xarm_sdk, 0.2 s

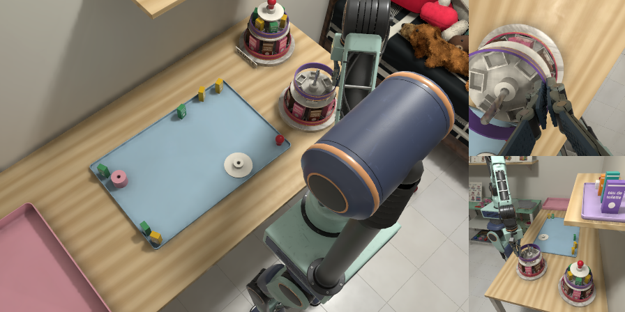R 348 -413 175, 0 0 -100, -77 -63 0, 3. Base. Camera -136 499 1374, 36 -34 -87, -66 -75 2
arm.set_servo_cartesian([348.1, -413.1, 174.5, -180.0, -0.2, -50.6])
arm.set_gripper_position(16)
base.move(0.0, 0.0, 0.0)

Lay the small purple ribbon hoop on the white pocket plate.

arm.set_servo_cartesian([348.1, -413.0, 172.8, -179.9, -0.2, -50.6])
arm.set_gripper_position(0)
